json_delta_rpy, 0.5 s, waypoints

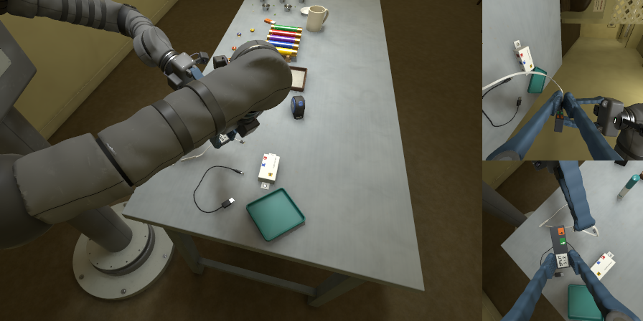R 605 -97 199, -26 34 -90, 82 57 -2, 24. L 608 -16 211, 69 -64 -33, 20 -26 94, 2. Camera 627 -498 648, 3 59 -81, 100 -6 -1

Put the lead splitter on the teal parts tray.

{"right": {"position": {"x": 0.0, "y": 0.0, "z": 0.1}, "grip": 0.00}, "left": {"position": {"x": -4.2, "y": -3.3, "z": 0.1}, "rotation": {"roll": 0.4, "pitch": 0.6, "yaw": -1.6}, "grip": 0.00}}
